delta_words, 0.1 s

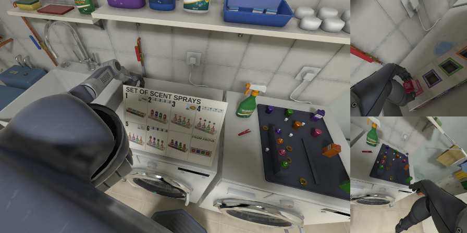R 462 421 -48, 0 100 0, 63 0 78, 96, tips 15 -12 123, 21 106 124, 4 106 125, -13 107 122, -28 104 102. L -212 607 674, 0 100 0, -49 0 -87, 26, tips 15 -25 124, 24 -66 125, 6 -66 125, -10 -43 56, -22 -42 51. Base. Head 39 52. Camera 677, 0 79 62, 100 0 0

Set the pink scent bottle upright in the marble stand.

R right 0 L down 4 close 15t502476493i498512496m499512496r500501499l501501500 B500500500
